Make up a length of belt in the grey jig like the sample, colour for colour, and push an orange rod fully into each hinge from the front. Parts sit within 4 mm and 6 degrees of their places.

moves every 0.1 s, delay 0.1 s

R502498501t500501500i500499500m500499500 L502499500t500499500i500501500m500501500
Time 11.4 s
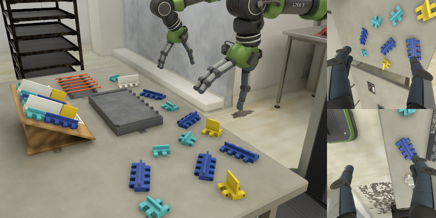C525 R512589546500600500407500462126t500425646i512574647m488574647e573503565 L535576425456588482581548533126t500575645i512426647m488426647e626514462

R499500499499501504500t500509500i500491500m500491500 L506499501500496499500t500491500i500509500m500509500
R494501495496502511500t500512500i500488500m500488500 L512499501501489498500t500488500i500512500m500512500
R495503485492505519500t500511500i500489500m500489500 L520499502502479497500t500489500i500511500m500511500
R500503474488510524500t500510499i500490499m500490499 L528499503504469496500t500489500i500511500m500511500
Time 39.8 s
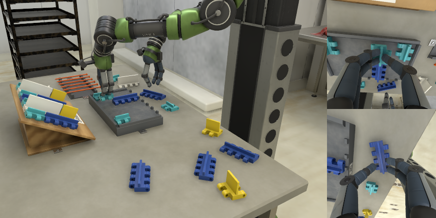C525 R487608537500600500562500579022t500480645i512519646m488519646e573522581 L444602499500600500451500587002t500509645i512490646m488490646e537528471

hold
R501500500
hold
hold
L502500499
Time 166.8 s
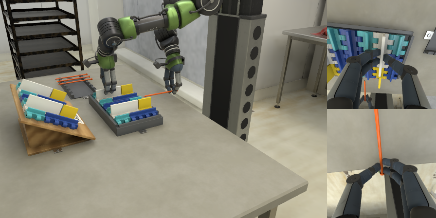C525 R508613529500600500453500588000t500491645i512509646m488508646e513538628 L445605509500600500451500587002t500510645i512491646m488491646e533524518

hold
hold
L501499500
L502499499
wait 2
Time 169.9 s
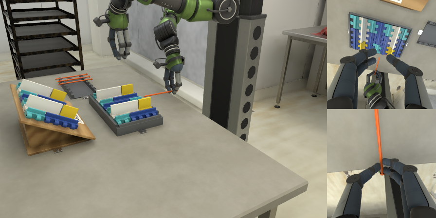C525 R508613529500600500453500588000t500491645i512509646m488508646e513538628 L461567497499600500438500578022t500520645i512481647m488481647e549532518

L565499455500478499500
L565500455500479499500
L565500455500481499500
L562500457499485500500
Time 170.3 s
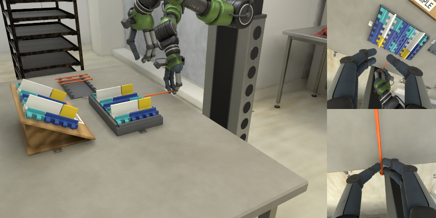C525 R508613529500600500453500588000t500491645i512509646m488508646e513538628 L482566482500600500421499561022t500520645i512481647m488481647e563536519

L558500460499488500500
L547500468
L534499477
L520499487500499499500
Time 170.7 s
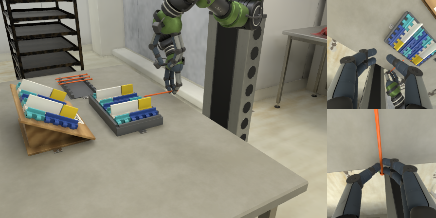C525 R508613529500600500453500588000t500491645i512509646m488508646e513538628 L503566467499600500412499548022t500520645i512481647m488481647e572537521

hold
hold
hold
hold
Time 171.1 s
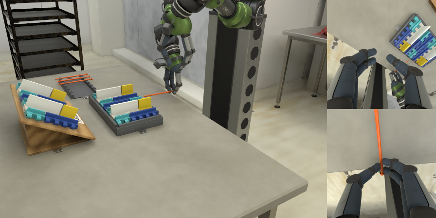C525 R508613529500600500453500588000t500491645i512509646m488508646e513538628 L506566465500600500412500548022t500520645i512481647m488481647e572537521

hold
hold
L500499502
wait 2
L500500501
hold
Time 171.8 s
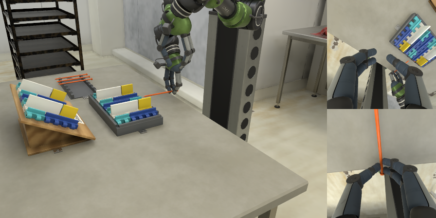C525 R508613529500600500453500588000t500491645i512509646m488508646e513538628 L506566465500600500412500548022t500520645i512481647m488481647e572537521

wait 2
R497500499500499500500
R495501497
R492501495500498500500
R493501495501498500500
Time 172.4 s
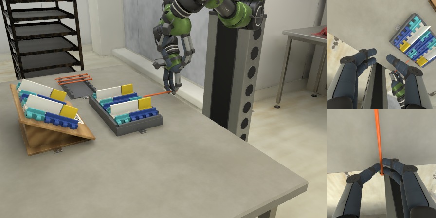C525 R507613528500600500452500588000t500491645i512509646m488508646e513538627 L506566465500600500412500548022t500520645i512481647m488481647e572537521

R495501497
hold
R499500500t500512495
hold
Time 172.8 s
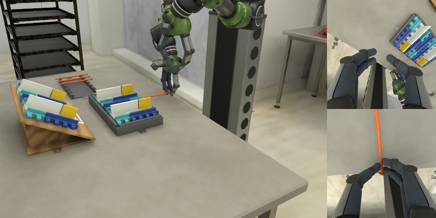C525 R506614527500600501451499587000t500491645i512509646m488508646e512538625 L506566465500600500412500548022t500520645i512481647m488481647e572537521

hold
hold
R500499501500499499500t500516492i500486493m500486493
Rt500517492m500485493
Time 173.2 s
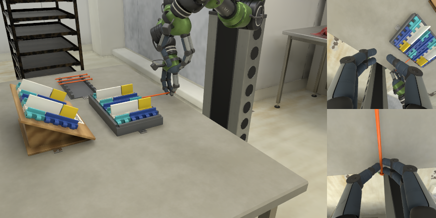C525 R505614527500600501451499587000t500491645i512509645m488508646e512538624 L506566465500600500412500548022t500520645i512481647m488481647e572537521

R498499499
R496500498
R494499497
R493499497
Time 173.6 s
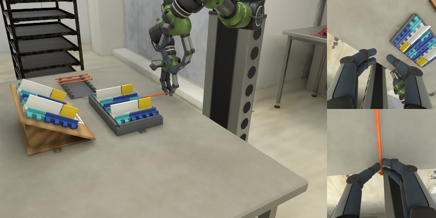C525 R505613526501600501450500586000t500491645i512508645m488507646e512538624 L506566465500600500412500548022t500520645i512481647m488481647e572537521

R492499496
R490499495
R487499493
R483498491499500500500
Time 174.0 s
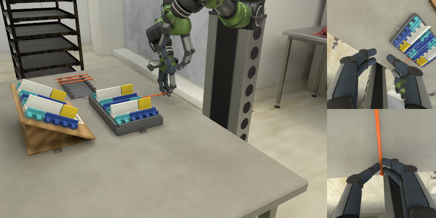C525 R502613525501600501450499587000t500491645i512508645m488507646e512538622 L506566465500600500412500548022t500520645i512481647m488481647e572537521

R480498489
R477498488
R477498487
R478498487
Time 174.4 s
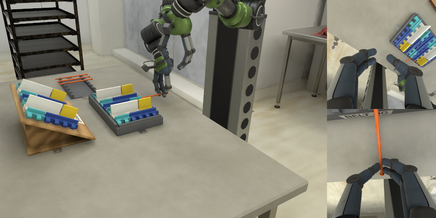C525 R496613522502600501450500586000t500491645i512508645m488507646e511538617 L506566465500600500412500548022t500520645i512481647m488481647e572537521

R481499489
R484498491
hold
R493498496
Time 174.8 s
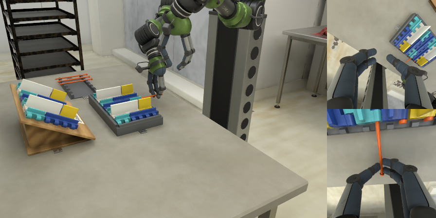C525 R492613519502600501450500586000t500491645i512508645m488507646e510538614 L506566465500600500412500548022t500520645i512481647m488481647e572537521

hold
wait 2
R499499499t500509496i500493497m500493497
R501500500t500501500i500499500m500499500
R502500501t500498500i500501500m500501500
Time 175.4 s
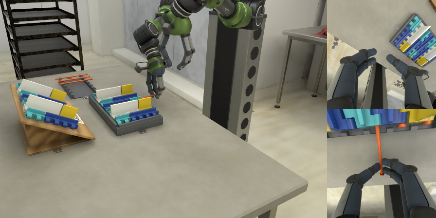C525 R491613519502600501450500586000t500491645i512508645m488508646e509538613 L506566465500600500412500548022t500520645i512481647m488481647e572537521

R504499503t500497500i500503500m500502500
R513498509t500497499i500504499m500503499
R524497514500501501500t500492499i500508500m500509499
R531497516t500492500i500508501m500509500
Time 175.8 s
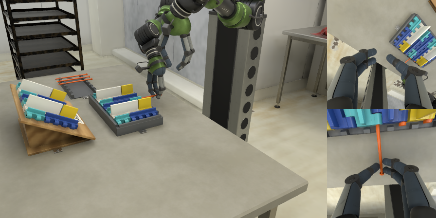C525 R492613519501600500450500587006t500488646i512511645m488510646e510538614 L506566465500600500412500548022t500520645i512481647m488481647e572537521

R531496511499501501500i500505501
R524497502
R515498492i500501501
R503499488
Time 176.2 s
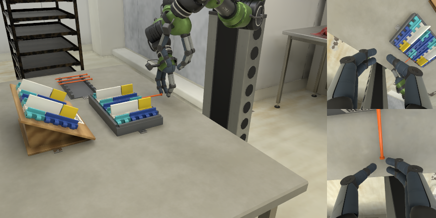C525 R502612523500600500451500587021t500480645i512518646m488519646e512538620 L506566465500600500412500548022t500520645i512481647m488481647e572537521

R495499489
R488499491
R484498490
R478498487
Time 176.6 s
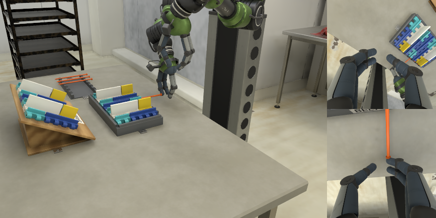C525 R502612519501600500451500587022t500480646i512519647m488519646e511538617 L506566465500600500412500548022t500520645i512481647m488481647e572537521

R473498484
R469498482
R467498481
R467497481
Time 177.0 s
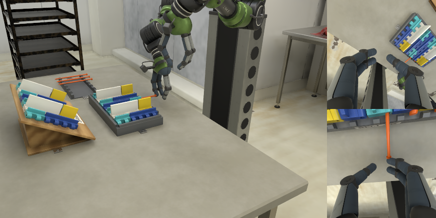C525 R495612516501600500451500587022t500480646i512520647m488519646e509538612 L506566465500600500412500548022t500520645i512481647m488481647e572537521

R469497482i500498499
R473497484
R477497486
R481497489i500497499
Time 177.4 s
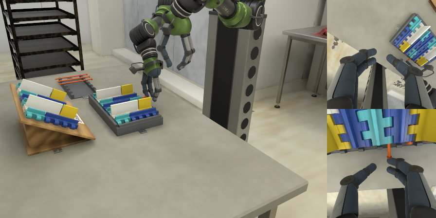C525 R486612511501600500452500587023t500480646i512521647m488519646e506537605 L506566465500600500412500548022t500520645i512481647m488481647e572537521

R483498490
R487498493i500496499
hold
Ri500496499
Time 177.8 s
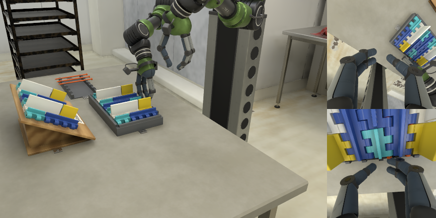C525 R481612508501600500451500587023t500480646i512521647m488519646e504537601 L506566465500600500412500548022t500520645i512481647m488481647e572537521

Ri500496499
hold
Ri500495499
R499498499
R505497502
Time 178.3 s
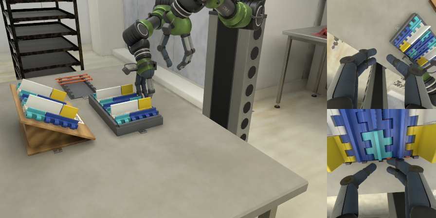C525 R481612508501600501452500587022t500480646i512520647m488519646e504537601 L506566465500600500412500548022t500520645i512481647m488481647e572537521

R506490504t500502499i500498499
R504478505t500508497i500494498m500495499
R493466512t500514495i500491497m500490497
R476459523t500517493i500488496m500486495
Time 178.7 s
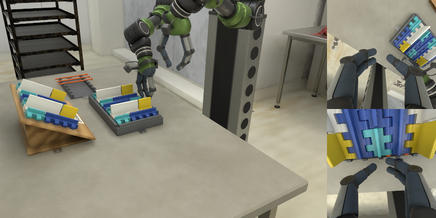C525 R482609508500600500451500587018t500482644i512517646m488518646e505537603 L506566465500600500412500548022t500520645i512481647m488481647e572537521

R458464536t500496503i500502502m500501502
R444474545m500506503
R436487550t500489505
R433494552
